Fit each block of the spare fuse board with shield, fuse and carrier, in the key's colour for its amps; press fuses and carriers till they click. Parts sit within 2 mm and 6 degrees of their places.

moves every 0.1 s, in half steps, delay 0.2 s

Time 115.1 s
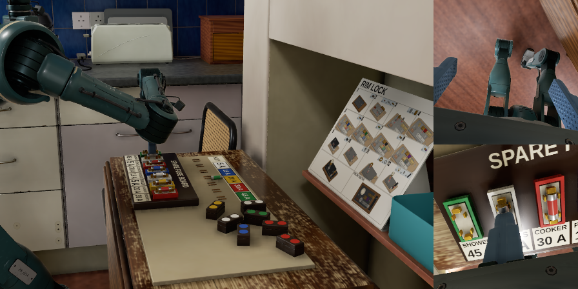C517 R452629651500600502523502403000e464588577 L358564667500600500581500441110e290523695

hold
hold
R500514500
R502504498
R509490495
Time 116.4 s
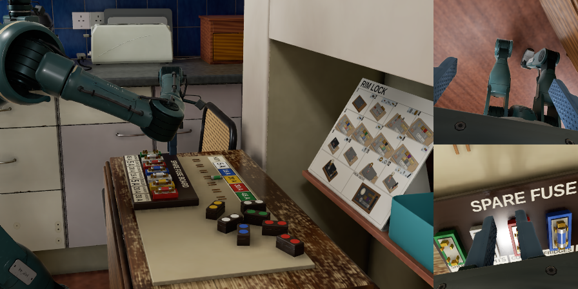C517 R472627641500600501527501404024e469583565 L358564668500600500581500441110e290523695

R587522458500494500500
R581526461
R566528467500496498500
R545522479
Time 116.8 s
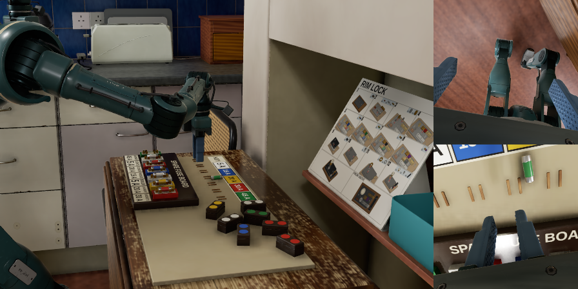C517 R491630632499600501530501405024e471579559 L358564668500600500581500441110e290523695

R523514489
R508506497
hold
hold
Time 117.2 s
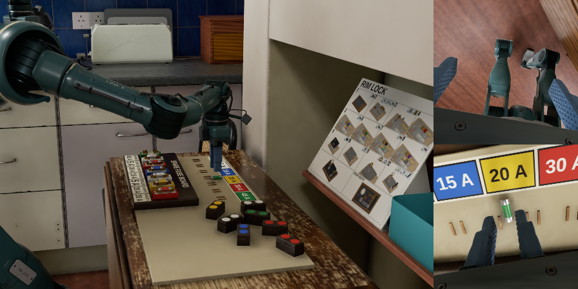C517 R500634628500600501531501405024e471580558 L358564668500600500581500441110e290523695

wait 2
R500512500500498500500
R500522500
R500526500
R500520500
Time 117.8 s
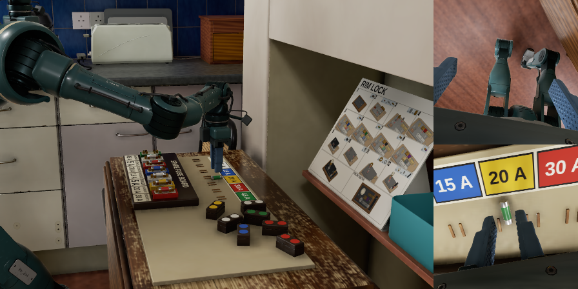C517 R500636628500600501532501405024e471580558 L358564668500600500581500441110e290523695

R500514500
R500510500
hold
hold
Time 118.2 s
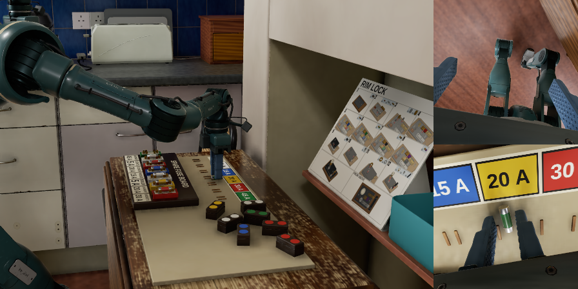C517 R500640628500600501532501405024e470582558 L358564668500600500581500441110e290523695

R500500500500500500485
hold
hold
hold
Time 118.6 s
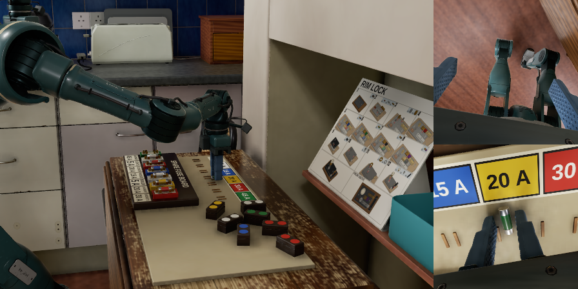C517 R500640628500600501532500405015e470582558 L358564668500600500581500441110e290523695

hold
R500500500500500500497
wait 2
R498488500
R496472502
R482450512
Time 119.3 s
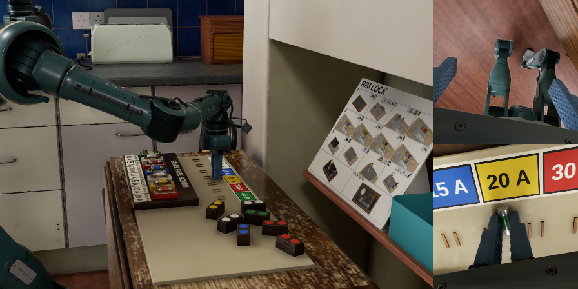C517 R499639628500600501532500405011e470581558 L358564668500600500581500441110e290523695

R465438526500502500500
R443444544500504500500
R425460556500504500500
R414480562500504502500e492504549
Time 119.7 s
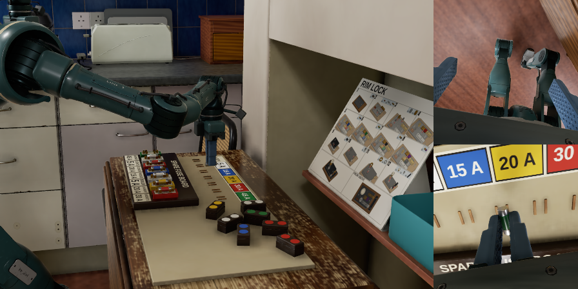C517 R492628633500600501531501405011e471579561 L358564668500600500581500441110e290523695

R412494562500506502500
R412500562500506500500
R412502564500504500500
R414502564500504500500
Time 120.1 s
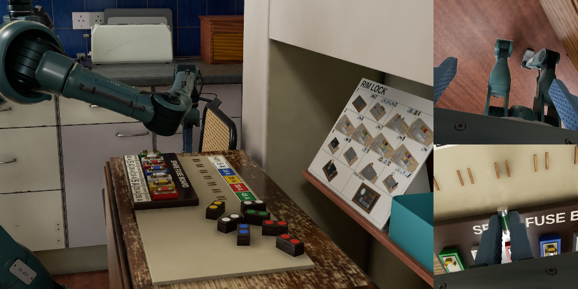C517 R474625647500600501527501404011e469582572 L358564668500600500581500441110e290523695

R414504562500506500500
R421506557
R432510550500504500500
R454512535
